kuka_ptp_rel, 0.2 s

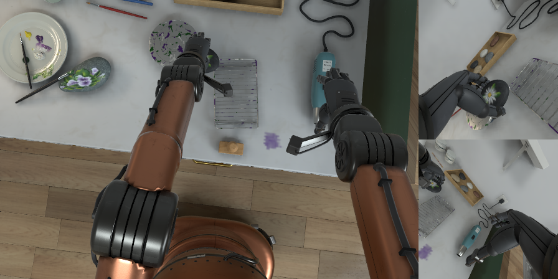R joints -42 32 -44 105 1 14 2, 551 -141 275, 0 0 -100, 100 0 0, 81, tips 13 -10 103, 18 89 104, 3 90 105, -11 90 102. L joints -18 66 -25 75 15 6 -6, 666 93 86, 1 -6 -100, -100 0 -1, 58, tips 13 -6 105, 17 -76 106, 3 -77 105, -11 -73 102. Torso joints 103. Camera 404 52 922, 9 1 -100, 12 -99 0

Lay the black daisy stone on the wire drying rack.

L: PTP_REL {A1 -6.86, A2 0.13, A3 -2.70, A4 5.76, A5 2.06, A6 -3.18, A7 3.47}
L: GRIP(43.0)
